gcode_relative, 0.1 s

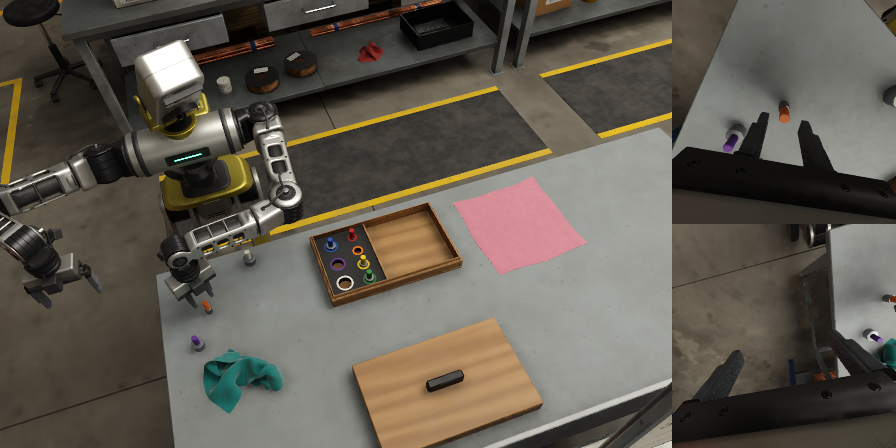R 390 -340 212, 0 0 -100, 0 100 0, 110. L 414 -68 79, 0 0 -100, -38 92 0, 39. Base. Camera 1214 143 1238, -61 13 -78, 30 95 -8

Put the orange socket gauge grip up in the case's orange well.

T2 G91 G1 X0.1 Y0.4 Z-1.2
